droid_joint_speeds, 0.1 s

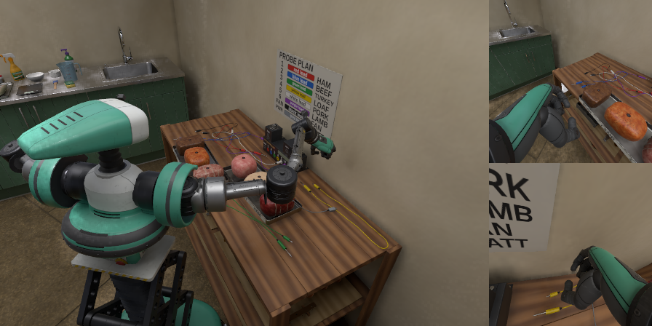R joints 100 76 -88 74 52 -75 89, 552 -641 194, 32 0 -95, 12 -99 4, 11, tips 17 29 107, 17 66 108, 6 43 74, -10 40 66, -22 40 59. L joints 77 72 -56 116 72 -63 78, 538 211 243, 16 -57 -81, -94 -33 4, 11, tips 17 -28 106, 17 -66 108, 6 -44 74, -10 -40 66, -21 -39 60. Torso joints 265. Base. Camera -568 -534 905, 80 17 -57, 21 -98 0

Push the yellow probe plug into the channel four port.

[-0.24, 0.25, 0.00, 0.04, 0.49, 0.71, -0.62, 0.89, 0.000, 0.000, 0.000, 0.000, 0.000, 0.000, 0.000, 0.000, 0.000, 0.000, 0.000, 0.000, 0.000, 0.000, 0.000, 0.00, 0.00, 0.00, 0.00, 0.01, 0.01, -0.01, 0.88, 0.000, 0.000, 0.000, 0.000, 0.000, 0.000, 0.000, 0.000, 0.000, 0.000, 0.000, 0.000, 0.000, 0.000, 0.000, 0.000, 0.000, 0.000, 0.00]
